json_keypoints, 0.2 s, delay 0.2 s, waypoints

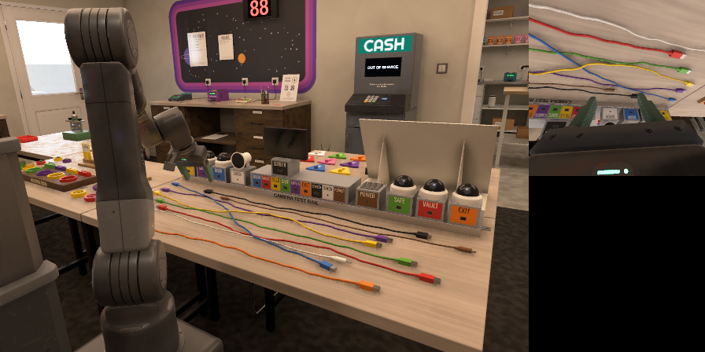R 487 219 127, 52 16 -84, -28 96 0, 72. Base. Camera -304 -561 453, 80 53 -29, 55 -84 -3
{"arm": {"points": [424.5, 200.2, 227.5, 499.9, 174.9, 126.6, 473.7, 263.1, 126.8]}, "base": [0.0, 0.0, 0.000]}

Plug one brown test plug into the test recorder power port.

{"arm": {"points": [456.8, 191.3, 223.1, 527.0, 197.9, 121.8, 498.1, 248.5, 121.8]}, "base": [-0.2, -0.1, 0.000]}
